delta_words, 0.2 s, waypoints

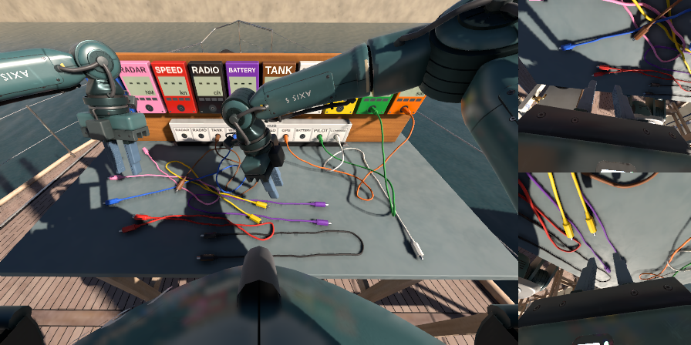R 42 360 297, 35 93 -13, 34 1 94, 31. L -298 299 304, -4 94 -33, 99 0 -12, 31. Base. Head 0 46. Camera 440, 0 72 70, 100 0 0

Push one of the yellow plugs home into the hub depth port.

R right 0 L right 0 B499523500
